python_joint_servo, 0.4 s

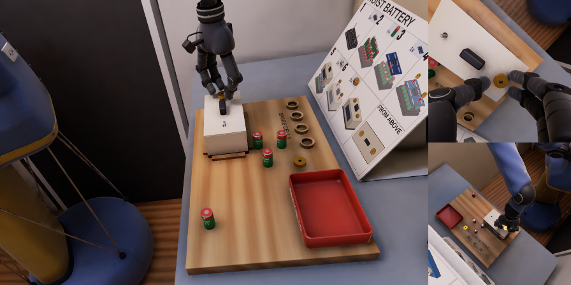R joints -28 127 25 124 -65 22 50, 594 -437 130, 0 0 -100, -11 99 0, 30, tips 0 -27 176, 15 25 178, -15 25 178. Torso joints 539. Base. Camera 287 -1038 515, 30 71 -64, 86 -50 -15
arm.servo_j([-0.482, 2.213, 0.443, 2.170, -1.132, 0.376, 0.866])
arm.gripper.move(0.030)
arm.move_thumb(0.000, -0.027, 0.176)
arm.move_index(0.015, 0.025, 0.178)
arm.move_middle(-0.015, 0.025, 0.178)
torso.move(0.539)
base.move(0.000, 0.000, 0.000)

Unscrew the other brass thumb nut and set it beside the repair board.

arm.servo_j([-0.504, 2.188, 0.489, 2.173, -1.172, 0.366, 1.631])
arm.move_index(0.015, 0.026, 0.178)
arm.move_middle(-0.015, 0.026, 0.178)
